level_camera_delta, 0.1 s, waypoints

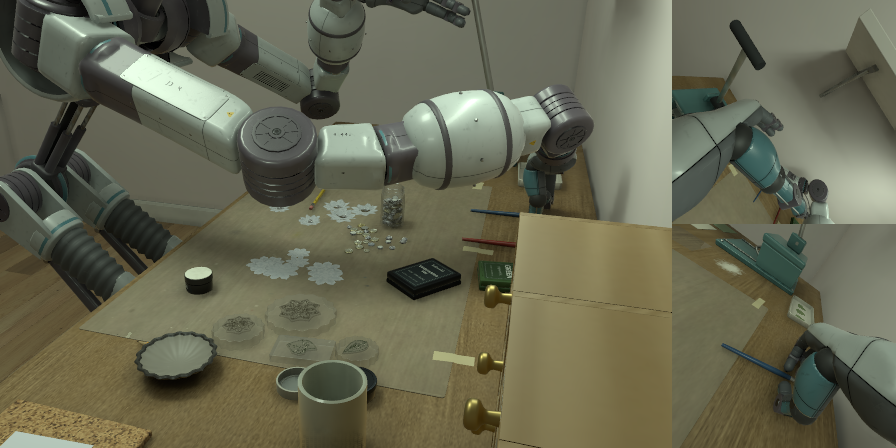R 374 452 1070, 1 100 0, 37 0 93, 9, tips 24 37 133, 26 79 135, 8 54 93. L 199 86 1325, 37 20 -91, -87 -26 -41, 119, tips 21 13 152, 30 -130 154, 6 -130 154. Camera 451, 0 39 92, 100 0 0

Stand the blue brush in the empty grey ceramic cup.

R500500500500500500495t500505500i500496501m501500500 L500500500
